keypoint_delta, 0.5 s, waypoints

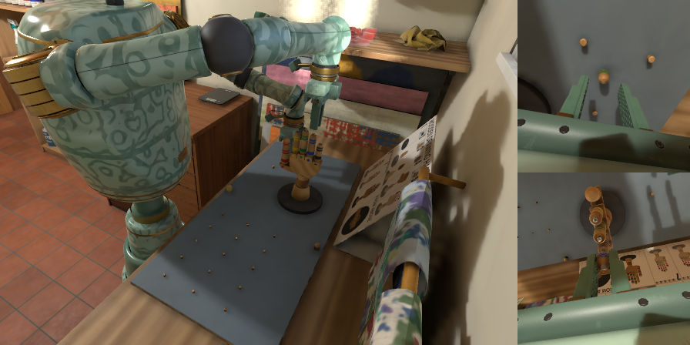R 164 337 712, 0 100 0, 47 0 88, 15. L 131 553 903, 0 100 0, 47 0 88, 41. Base. Camera 617, 2 58 82, 100 -4 0

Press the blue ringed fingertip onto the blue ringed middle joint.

R501524500504501513491501488 L500500499499500501500500500 B500500501
